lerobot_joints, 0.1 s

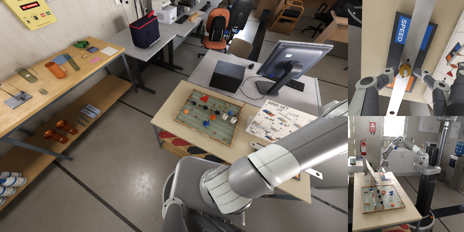R joints 47 54 -15 88 7 47 -81, 383 -517 100, 0 0 -100, 100 -5 0, 35, tips 0 -31 176, 30 125 157, 0 28 178, -30 125 157. Torso joints 869. Base. Camera 7 174 924, 52 14 -85, 25 -97 0
{"j1.pos": 47.3, "j2.pos": 53.8, "j3.pos": -15.5, "j4.pos": 88.4, "j5.pos": 7.4, "j6.pos": 47.2, "j7.pos": -81.4, "grip.pos": 23, "thumb_x.pos": 0.0, "thumb_y.pos": -30.6, "thumb_z.pos": 175.8, "index_x.pos": 30.3, "index_y.pos": 124.5, "index_z.pos": 157.1, "middle_x.pos": 0.0, "middle_y.pos": 27.9, "middle_z.pos": 178.4, "ring_x.pos": -30.3, "ring_y.pos": 124.9, "ring_z.pos": 156.6, "t1.pos": 868.7, "forward.pos": 0.0, "left.pos": 0.0, "turn_left.pos": 0.0}

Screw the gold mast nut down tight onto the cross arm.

{"j1.pos": 46.8, "j2.pos": 54.1, "j3.pos": -15.9, "j4.pos": 87.9, "j5.pos": 7.0, "j6.pos": 47.6, "j7.pos": -81.0, "grip.pos": 17, "thumb_x.pos": 0.0, "thumb_y.pos": -25.6, "thumb_z.pos": 175.8, "index_x.pos": 30.3, "index_y.pos": 124.2, "index_z.pos": 157.5, "middle_x.pos": 0.0, "middle_y.pos": 21.9, "middle_z.pos": 178.4, "ring_x.pos": -30.3, "ring_y.pos": 124.1, "ring_z.pos": 157.2, "t1.pos": 868.7, "forward.pos": 0.0, "left.pos": 0.0, "turn_left.pos": 0.0}
